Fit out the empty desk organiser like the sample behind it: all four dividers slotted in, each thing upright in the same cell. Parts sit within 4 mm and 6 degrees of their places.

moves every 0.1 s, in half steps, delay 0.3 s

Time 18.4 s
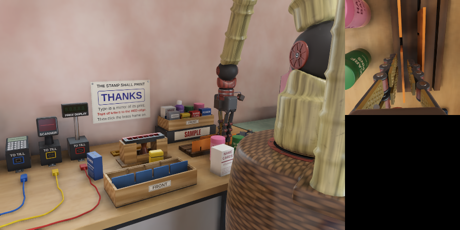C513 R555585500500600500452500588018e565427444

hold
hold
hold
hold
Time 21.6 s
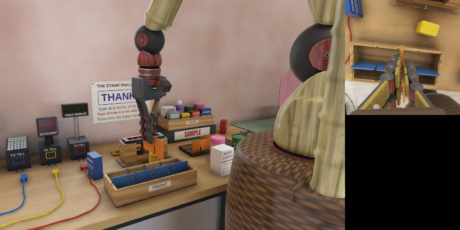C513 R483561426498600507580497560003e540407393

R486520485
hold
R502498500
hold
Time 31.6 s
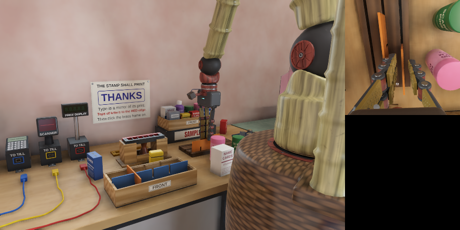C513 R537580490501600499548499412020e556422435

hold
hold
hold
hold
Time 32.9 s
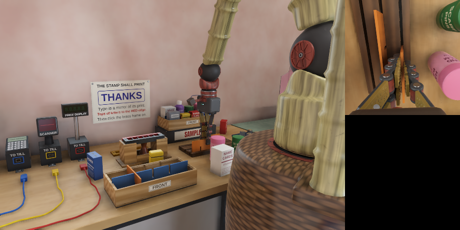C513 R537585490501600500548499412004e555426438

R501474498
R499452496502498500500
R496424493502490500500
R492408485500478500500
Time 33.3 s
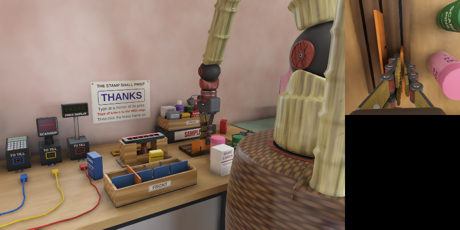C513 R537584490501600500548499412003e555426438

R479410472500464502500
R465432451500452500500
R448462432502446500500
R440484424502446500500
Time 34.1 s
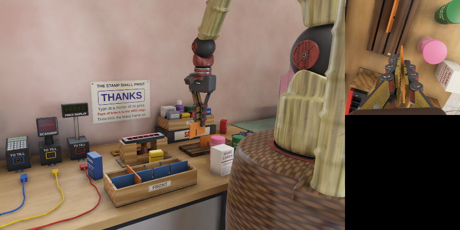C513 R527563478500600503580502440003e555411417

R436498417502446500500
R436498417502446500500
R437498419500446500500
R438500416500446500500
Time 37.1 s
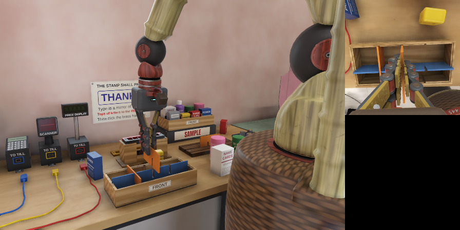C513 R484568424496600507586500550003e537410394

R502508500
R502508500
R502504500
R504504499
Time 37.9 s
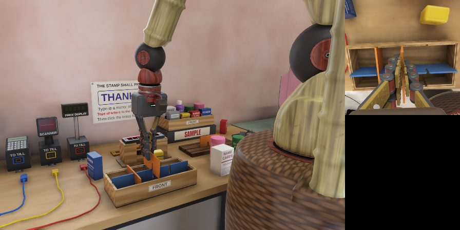C513 R484572424497600507587499550003e534412395

R503504497
R504504499
R504506499
R504510499498500499500
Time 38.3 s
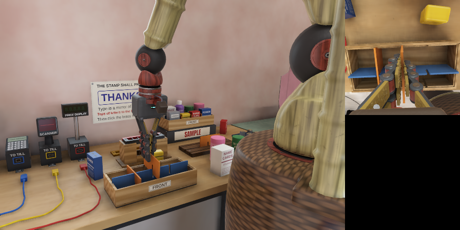C513 R484573424496600507587500550003e533413395

R502514500
R502498500500500500500
R504498499498500500500
hold
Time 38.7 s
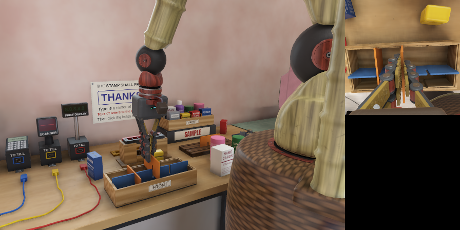C513 R484574424496600508587499550003e533413395

hold
hold
hold
R506486499500500498500
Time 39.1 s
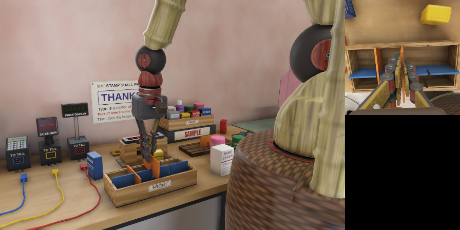C513 R484574424496600507587500550003e533413395

R505474497497500497500
R503466497
R503468497498498499500
R505480497
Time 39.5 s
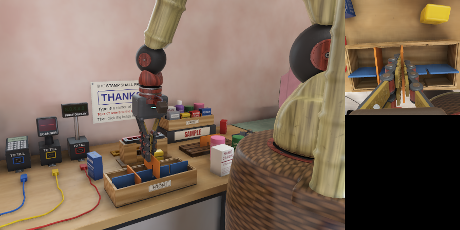C513 R485573424497600507587500550003e534413395

hold
hold
hold
R502500501
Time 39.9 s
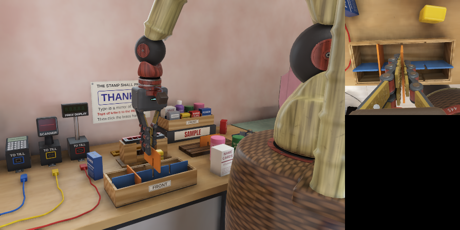C513 R485568423498600506586499551003e537410393

R501502504502502501500
R501506506
R501508504
R502508501
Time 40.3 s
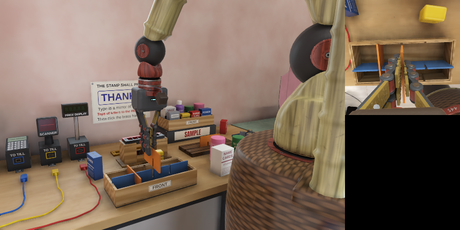C513 R485568423498600506586499551003e537410394

R502508500
R502508500
R502508500
R502506500
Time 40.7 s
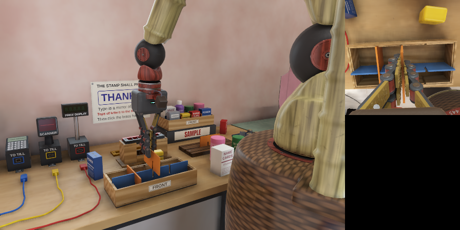C513 R485570424497600507587499550003e535411394

R504504499
R504502499
R504502499
R502502500
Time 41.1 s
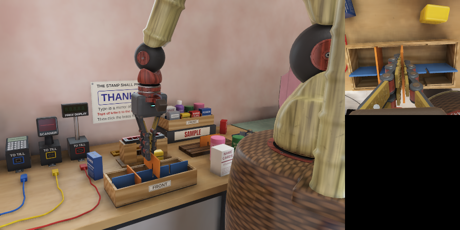C513 R485572424497600507587499550003e534412395

R502502500
R502504501
R502504501
R502506501
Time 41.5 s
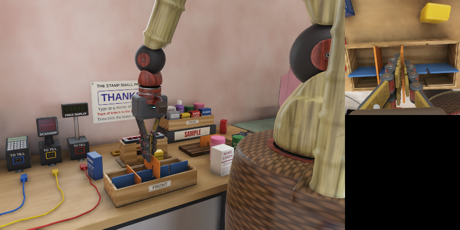C513 R485573423497600507587499550003e533413395

R502508501498500499500
R502510501
R503508503495500497500
R502508501495500497500
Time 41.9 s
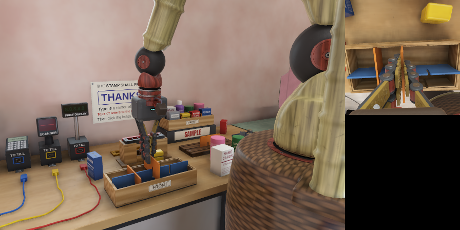C513 R484575423497600507587499550003e532414396

R502510501495500497500
R502510501496500499500
R503508503496500499500
R502508501
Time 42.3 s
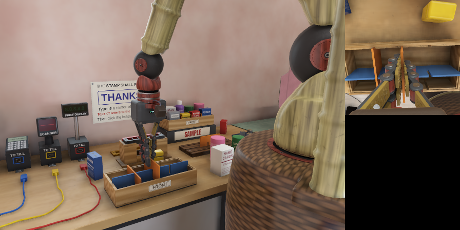C513 R484577424499600503586499550003e530415398

R502510501
R502510500500500498500
R502508501
R502508501
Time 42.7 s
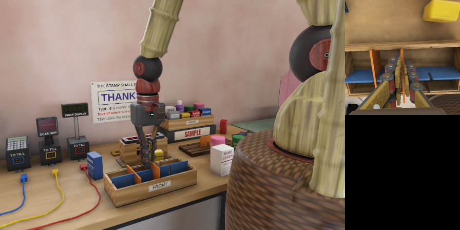C513 R484580424500600501586500550003e528417400

R504508499
R504508499
R502508500
R502504501
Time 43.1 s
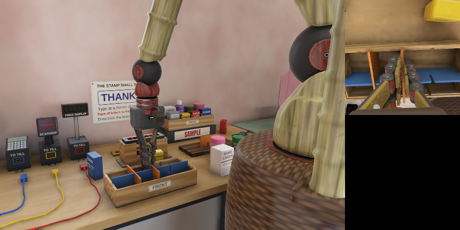C513 R484582424501600500586499550003e526419401

hold
hold
R504498499500502500516
hold
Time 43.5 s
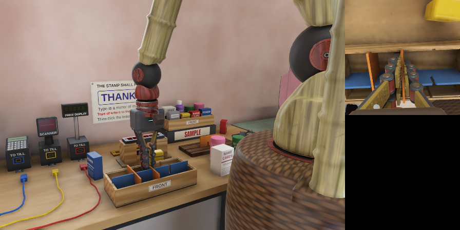C513 R484584424501600500586499550003e524420402

hold
hold
hold
hold
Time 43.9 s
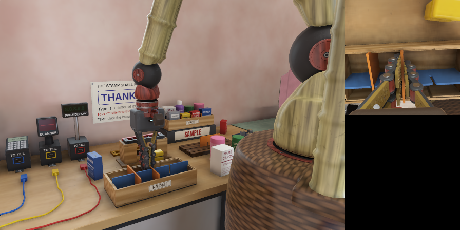C513 R484584424501600500587499550003e524420402

hold
R502482501
R502458501
R511432512500504502500
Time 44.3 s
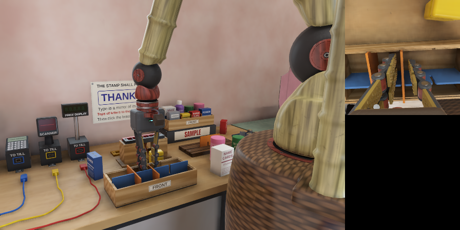C513 R484584424501600500587499550022e524420402

R526420529500512502500
R544434553500528500500
R558466576500542500500
R568492591500552498500
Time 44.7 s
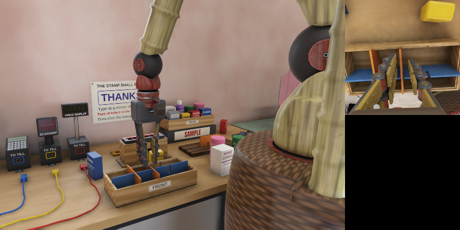C513 R485575425500600501588500548022e529416400

R570500594500556500500
R572500593500556500500
R576498591500556500500
R576498591501556498500
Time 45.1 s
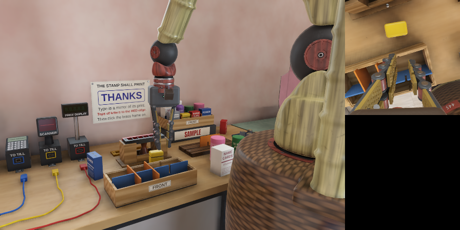C513 R496569441500600500598500521022e539411403

R572498593501556498500
R570500594502556500500
R572500593502556500500
R572498591502556500500
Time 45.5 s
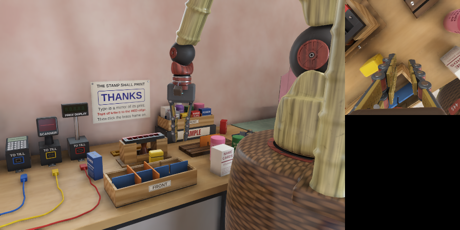C513 R511569459499600499598500482022e546412412

R572500591500556500500
R572502591500556500500
R572504591500556500500
R569504590501552498500
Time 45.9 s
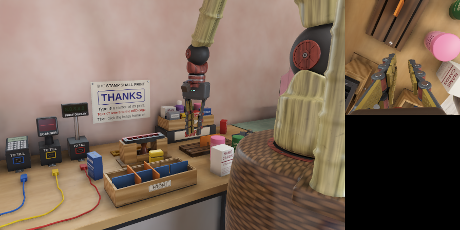C513 R524569477499600499584501446022e552414421

R569508588501548498500
R557514573501534498500
R542518554502520500500
R524514529
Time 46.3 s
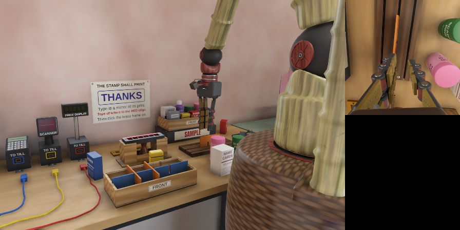C513 R538570496498600499559500419022e558418432

hold
R502498500
hold
hold
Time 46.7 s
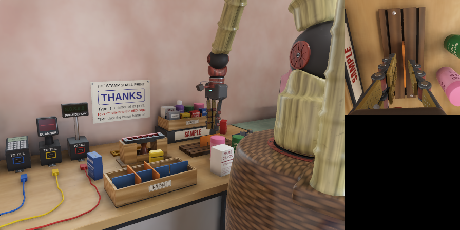C513 R546574506498600499548500412022e562423440

hold
hold
R499496496
R497496495
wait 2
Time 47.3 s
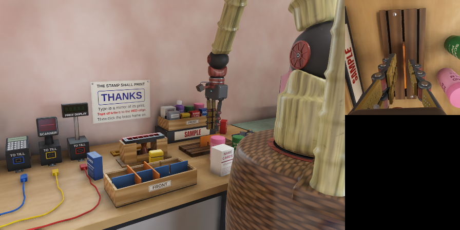C513 R546574506499600500548500412022e562423440

hold
R503514495500500500496
R507530494
R504538493
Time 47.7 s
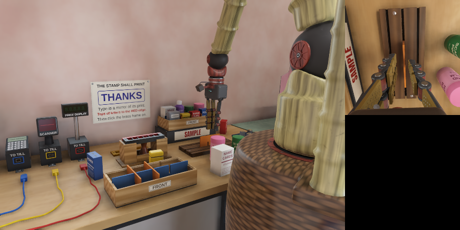C513 R546574506499600500548500412022e562423440

R501532498
R499528496
R501524496
R501514496
